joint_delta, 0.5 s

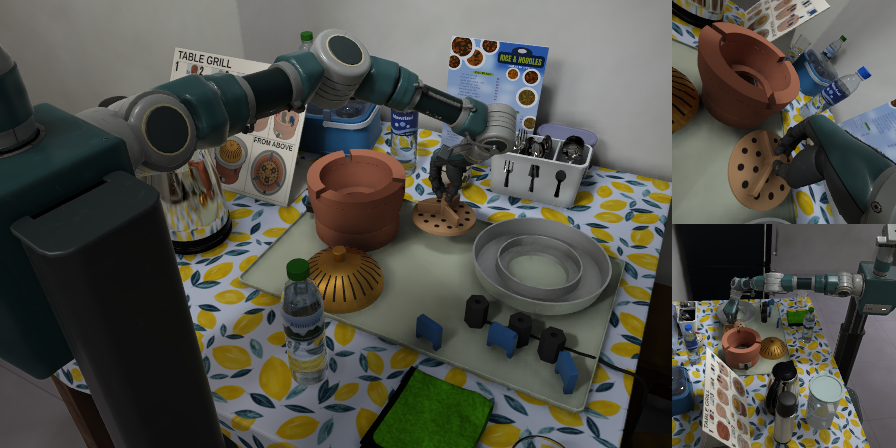R joints -25 87 -121 50 -78 -83 -127, -57 -745 128, 0 0 -100, 94 -34 0, 7, tips 17 36 123, 23 55 124, 7 60 125, -10 40 58, -21 39 53. Torso joints 809. Base. Camera -560 183 845, 53 -60 -60, -77 -63 -4

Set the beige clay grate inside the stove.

R478719559777495612612493t499522492i499494498m499487494r499501499l500502498 B500500500
